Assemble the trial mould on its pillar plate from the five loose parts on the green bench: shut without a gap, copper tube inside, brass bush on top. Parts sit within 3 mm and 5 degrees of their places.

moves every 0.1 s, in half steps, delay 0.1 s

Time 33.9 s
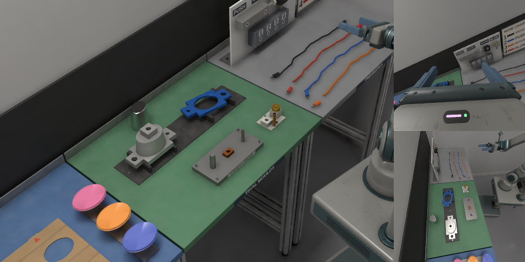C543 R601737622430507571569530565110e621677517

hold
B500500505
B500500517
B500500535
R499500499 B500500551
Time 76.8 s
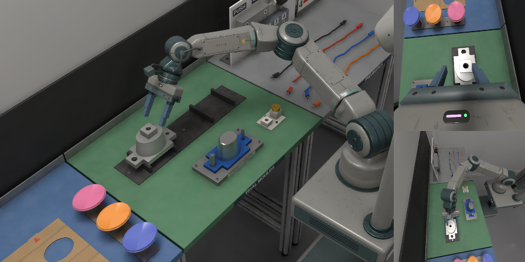C543 R442783566460579454425501566061e552748609

R492516499
R500506500
R500500500500500500500
hold
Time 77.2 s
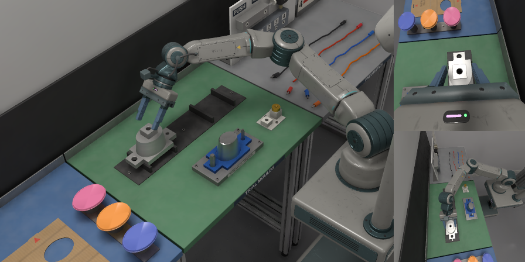C543 R440786566457577453426499567061e552749610

R500500500
hold
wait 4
R500510497
R499522496497498500500
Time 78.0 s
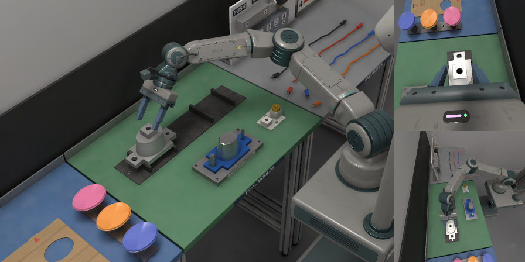C543 R440786566457577453426499567061e552750610

R499530498
R500532500500500500500
R500526500
R500518500
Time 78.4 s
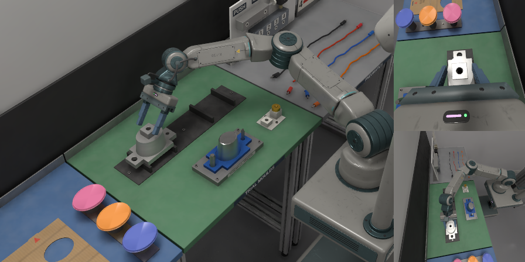C543 R440792566458577452425500566061e552753611

R500510500
hold
hold
R500500500500500500460
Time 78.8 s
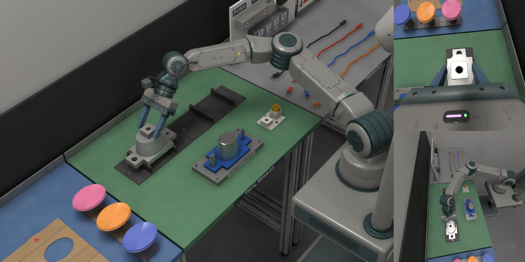C543 R440794566458577452425500566061e552754611

R500500500500500500460
R500500500500500500460
R500500500500500500490
R500500500500500500490
R500500500500500500490
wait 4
R500486500
R504472499
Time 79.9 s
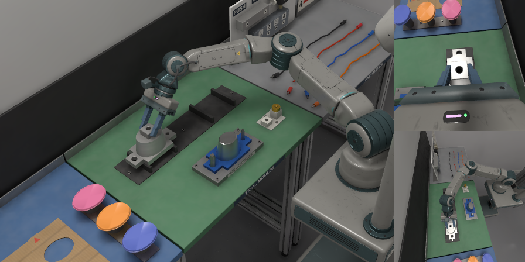C543 R440794566458577452425500566039e552754611

R525450497
R551428495
R580422494
R598424498
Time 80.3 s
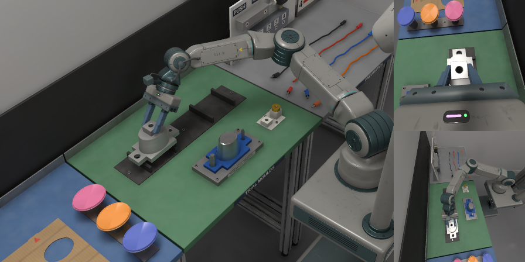C543 R446787565459578453425500566039e559747614

R605434495
R608442492
R609456490e596484526
R609460490e595490522
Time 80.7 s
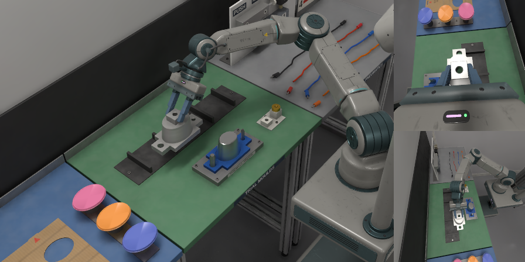C543 R471777564459578453425500567039e579739619

R609464490e599488517
R609468490e600488511
R603478492e598494508
R591488493e588502505
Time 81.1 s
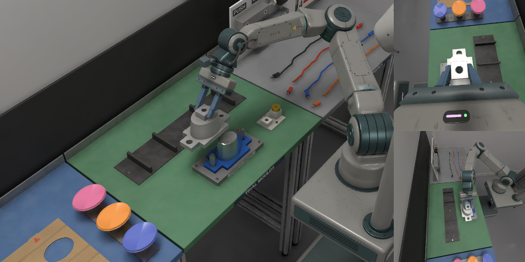C543 R490773562459578453425500567039e599737622

R564498496e562510504
R534504500e537512503
R511500502e517508503
Re508504501
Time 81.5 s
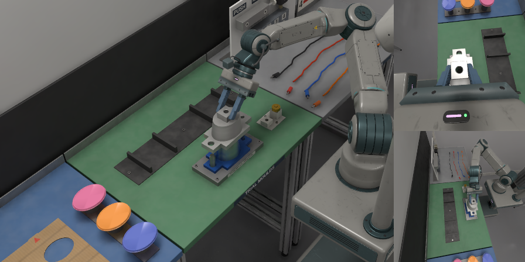C543 R502776561459578453425500566039e608739622

R503484500497500502500
R504486502497500502500
hold
hold
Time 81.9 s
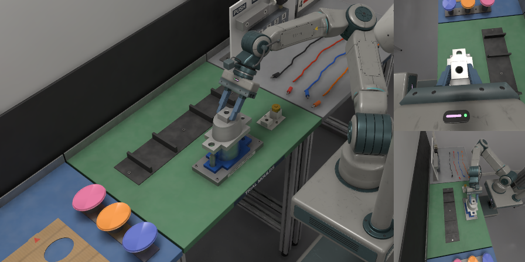C543 R502776561458578453425500566039e608739622

R504494502498500504500
R506504501
R506514501
R504518502
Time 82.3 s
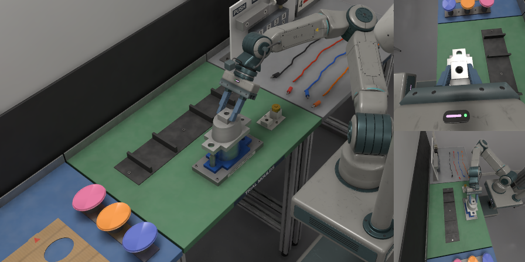C543 R502779561457577452425500566039e609741623

R504518502
R506516501
R506516501
R504518502
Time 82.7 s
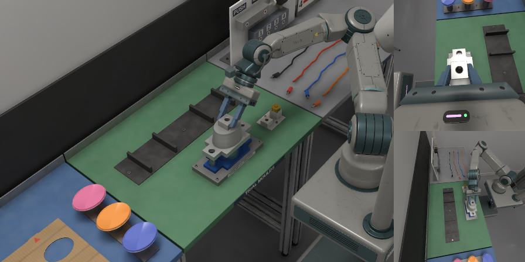C543 R502786561457577452425500566039e609743624

R504522502
R504522502
R504516502
R504510502
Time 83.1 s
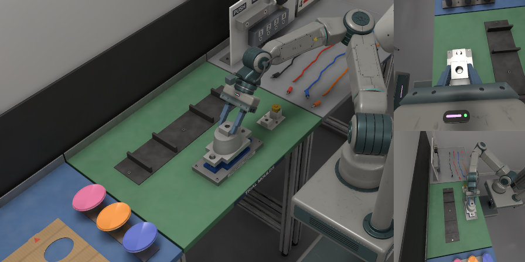C543 R502792561457577452425500566039e608746625

R503506500
R503502500
hold
hold
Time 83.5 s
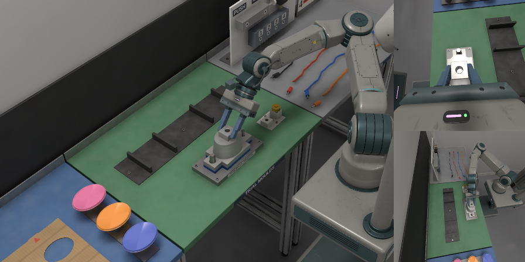C543 R502795561457577452425500566039e608747625

R502504499500500500515
hold
hold
hold
